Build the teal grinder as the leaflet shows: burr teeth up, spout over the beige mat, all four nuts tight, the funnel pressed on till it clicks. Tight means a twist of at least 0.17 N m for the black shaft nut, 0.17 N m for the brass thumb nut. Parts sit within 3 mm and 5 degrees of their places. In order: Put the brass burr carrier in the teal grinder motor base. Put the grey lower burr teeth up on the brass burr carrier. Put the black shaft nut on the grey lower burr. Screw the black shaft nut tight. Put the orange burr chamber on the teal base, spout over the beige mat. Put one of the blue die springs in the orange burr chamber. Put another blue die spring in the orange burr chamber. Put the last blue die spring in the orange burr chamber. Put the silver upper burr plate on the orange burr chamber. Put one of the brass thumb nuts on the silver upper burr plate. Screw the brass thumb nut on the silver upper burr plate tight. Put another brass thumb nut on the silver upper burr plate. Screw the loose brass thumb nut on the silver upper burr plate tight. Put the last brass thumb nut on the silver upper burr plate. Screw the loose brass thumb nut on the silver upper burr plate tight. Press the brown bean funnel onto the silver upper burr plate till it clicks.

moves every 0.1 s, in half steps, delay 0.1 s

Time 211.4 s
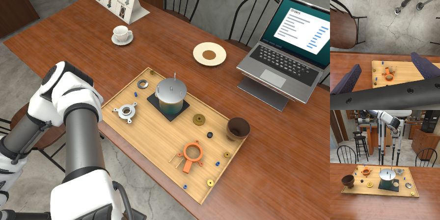C560 R484614242500600500408500540110e443588314

hold
B502497496
B509490487
B517481473
B524472461
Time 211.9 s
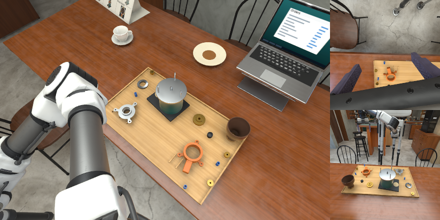C560 R490613238501600500410501543110e452588313

B529466453
B532462449
B531462449
B528466454
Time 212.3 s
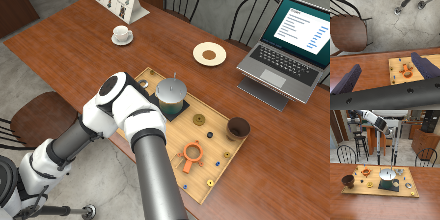C560 R513614224500600500417500556110e485588303

B523473462
B516482474
B508491487
hold
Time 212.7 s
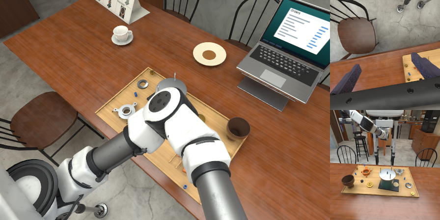C560 R525614214500600500422500562110e503588295

hold
hold
hold
hold
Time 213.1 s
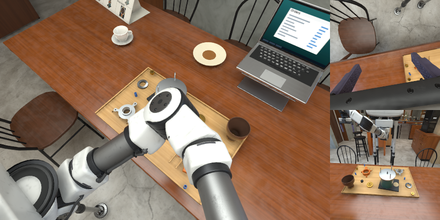C560 R524614214500600500422500562110e503588296

hold
R494500517
R487500535500498500500
R478500558500496500500
R471502576500496500500
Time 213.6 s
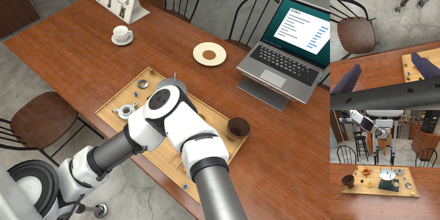C560 R523614219501600500421500561110e500589302

R467502592500496500500e443504584
R462502599500494500500e424494588
R461500600501494501500e423504584
R461500600501494501500e416506580
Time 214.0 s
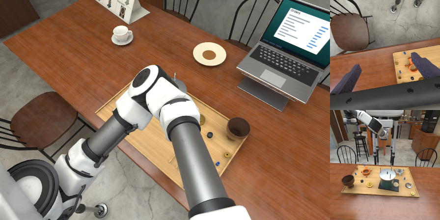C560 R515614238501600500419501558110e486590319

R462502601501494501500e406504575
R461500603501494501500e393498571
R462502601e385498562
R462502601500496500500e375494552
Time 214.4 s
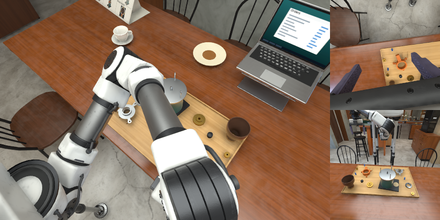C560 R507614259501600500417501555110e465590334

R461502600500494500500e382508545
R461500600501492501500e382506534
R462502599500494503500e378500521
R462500601501494501500e377498511
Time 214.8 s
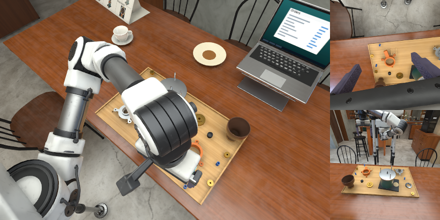C560 R499615280500600500414500552110e439591342

R462500601500494500500e380500503
R462502601500494500500e384498493
R462502601501494501500e394496486
R462502599e403492478
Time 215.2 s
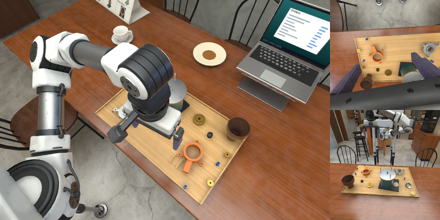C560 R490615301500600499412501548110e415592341

R465500590501496501500e417490475
R468500582500494500500e431488472
R477500562e454494481
R484502544
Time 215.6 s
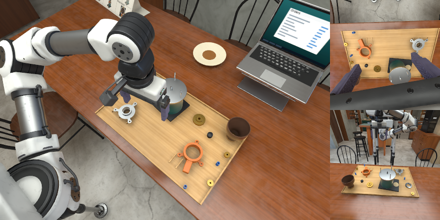C560 R483615320500600499411500545110e400590336

R494500523
R499500507
hold
hold
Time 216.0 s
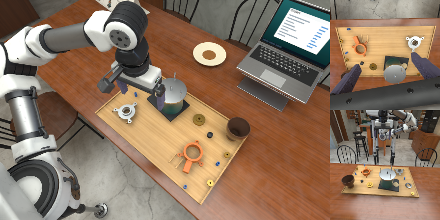C560 R482615324500600499411500545110e399591336

R511514506501498499466
R525530512
R542550520
R553564526
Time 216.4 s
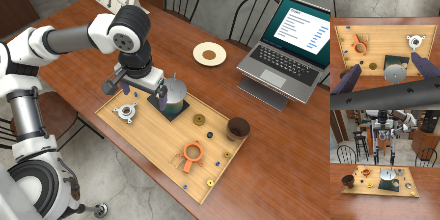C560 R485619325500600500410500545098e402593338

R563574530
R568580532500500500500
R570582535
R570582535
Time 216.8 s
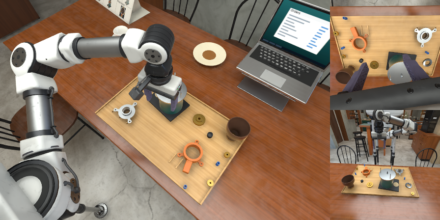C560 R498635332500600500410500544076e413599343

R570582535501498499500
R570584535
R570584535
R570584535
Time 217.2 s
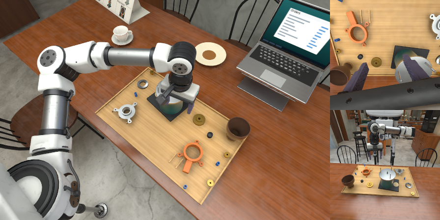C560 R512653339500600500410500544076e425607347

R568582535
R568584535500498500500
R565588532
R559592529501498499500
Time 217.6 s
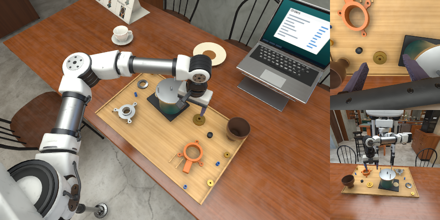C560 R526670346499600499410499543076e439616348

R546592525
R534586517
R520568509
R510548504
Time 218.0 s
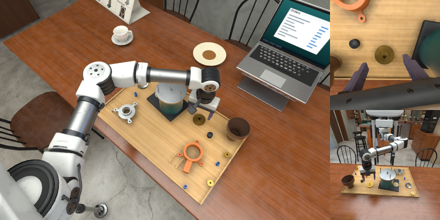C560 R535688351499600500410499543076e446625348

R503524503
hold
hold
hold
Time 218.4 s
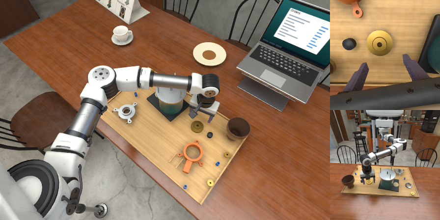C560 R536693351500600500410500543076e446627348

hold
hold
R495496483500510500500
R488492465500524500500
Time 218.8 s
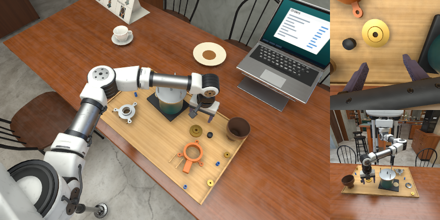C560 R536693351500600500410500543076e446626348

R482488447500542500500
R479490442500552500500
R482502450500544500500
R488512465500528500500
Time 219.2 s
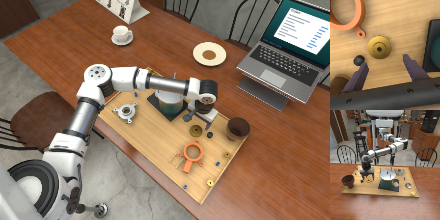C560 R532691340500600501427500568076e442625349

R495512483499514501500
hold
R500500500
hold
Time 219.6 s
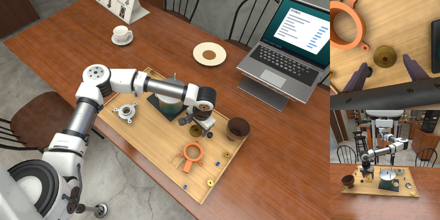C560 R531693337500600500433500575076e442626349

R500502500
R500514500
R500528500
R500536500
R499534501
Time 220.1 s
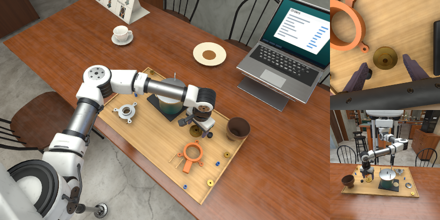C560 R531696337500600500433500575076e442628349

R500520500
hold
R500500500
R499500501500500500470
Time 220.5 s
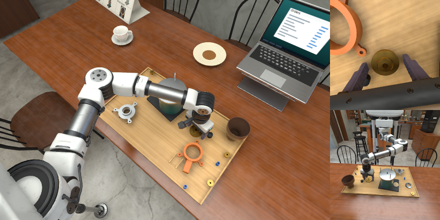C560 R531700337500600500433500575076e443629349

hold
R500500500
hold
hold
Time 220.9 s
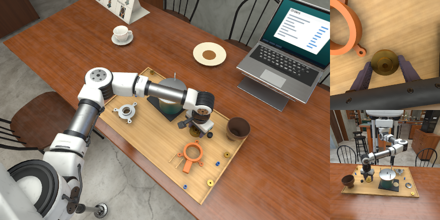C560 R531700337500600500433500575056e442629349

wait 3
R500484500
R500462500
R499434501
R499414501
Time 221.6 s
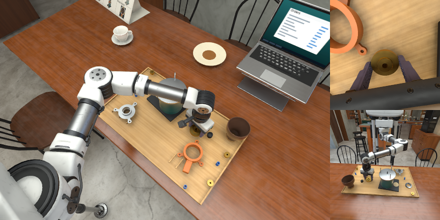C560 R531695337500600500433500575056e442626349

R496400507
R491396511
R486394517500498500500
R481396524500494500500
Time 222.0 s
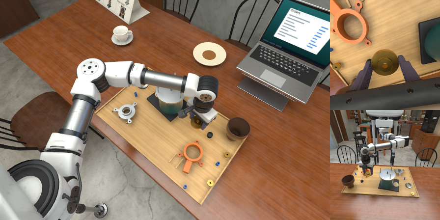C560 R529675339500600500433500574056e439615348

R474400534500488500500
R464408543500482500500
R456420555500478500500
R448432565500478500500
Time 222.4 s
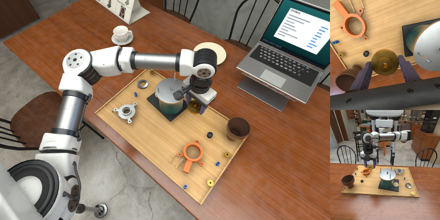C560 R523655346500600500426500568056e432606347

R444444572500476500500
R441456577500474500500
R440486576500476500500
R443520573500480500500
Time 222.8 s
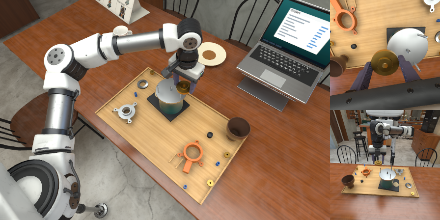C560 R511644361500600500415500553056e423602346

R457552553501482501500
R477568531501486501500
R491562511500492500500
R496544504500494500500
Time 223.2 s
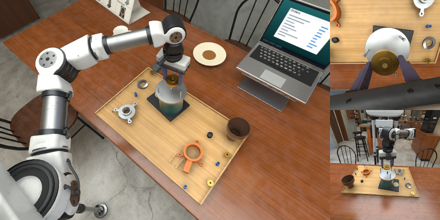C560 R504655371500600500410500543056e417608347

R499522501
hold
R501498499
hold
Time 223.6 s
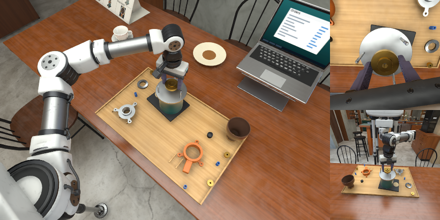C560 R503660371500600500409500542056e417610347

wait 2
R497500500
R496504501
R496508501
R497510500
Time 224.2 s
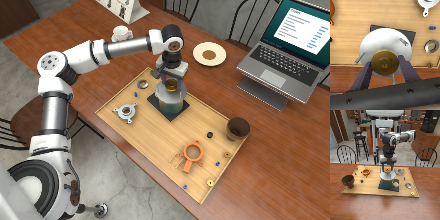C560 R503661371500600500409500542056e416610347

R499510499
R500508500
R500508500
R500510500
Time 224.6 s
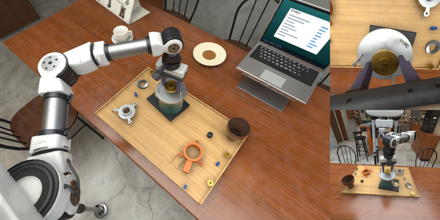C560 R503663371500600500409500542056e416611347

R500510500
R500510500
R500510500
R500510500
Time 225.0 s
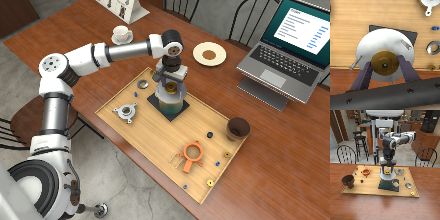C560 R503665371500600500409500542056e416613347

R500508500
R500508500
R500506500
hold
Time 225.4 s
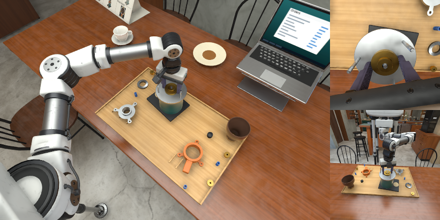C560 R503667371500600500409500542056e416614347

hold
R500500500500500500515
R500500500500500500509
hold
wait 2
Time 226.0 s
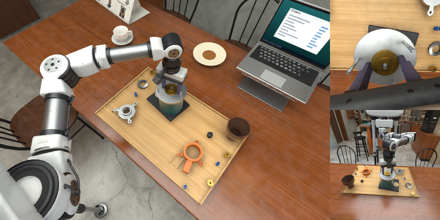C560 R503667371500600500409500542065e416614347

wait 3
R499484499
R496466501
R487446513500498500500
R474440525500494500500
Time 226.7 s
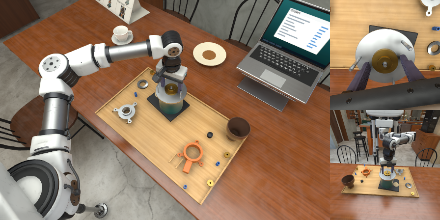C560 R502663371500600500409500542065e415611347

R453450543500490500500
R434468559500486500510
R424496566500484500500
R427522566500484500500
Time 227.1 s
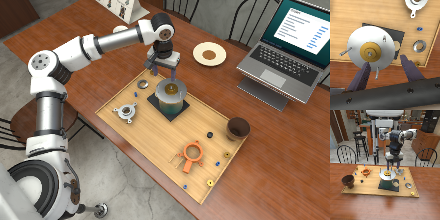C560 R491654381500600500406500534068e408608345

R434550559500482500500
R443568553500480500500
R450580546500480500500
R456586541500482500500
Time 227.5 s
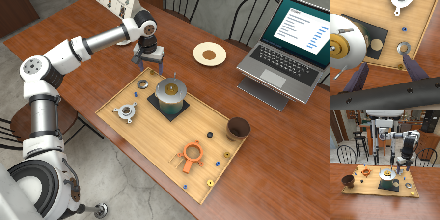C560 R478665393500600500402500521075e402615344

R459590538500482500500
R461588535501482501500
R466584531501484501500
R471574525500488500500
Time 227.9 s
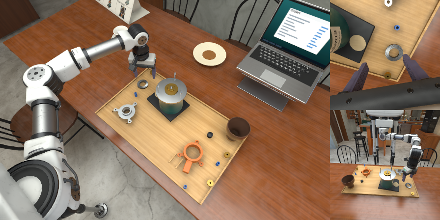C560 R469683400500600500400500508075e399624344

R479558518500492500500
R489540508
R496520504
hold
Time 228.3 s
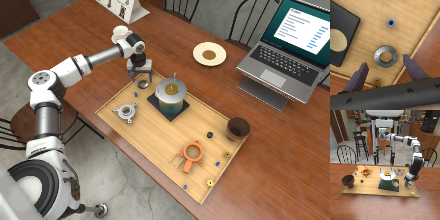C560 R466694404500600499400500504075e399628344

hold
hold
R499512499
R499524499
R499528499
